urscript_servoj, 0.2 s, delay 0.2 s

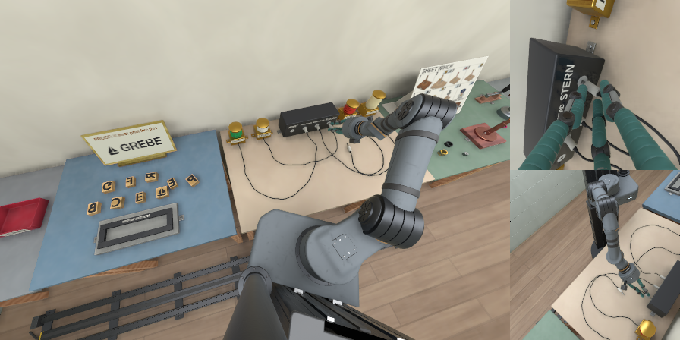R joints 49 -39 61 93 -62 -32 -103, 738 -82 61, 60 35 -72, 10 -93 -36, 25. Torso joints 801. Base. Camera 1 183 795, 45 11 -89, 24 -97 0
servoj([0.8466, -0.6819, 1.0640, 1.6168, -1.0876, -0.5608, -1.7960])
rq_move(206)
set_torso([0.801])
set_base([0.000, 0.000, 0.0000])

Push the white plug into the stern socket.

servoj([0.9857, -0.8083, 1.1402, 1.6312, -0.7853, -0.7552, -2.0103])
set_base([0.000, 0.000, 0.0001])
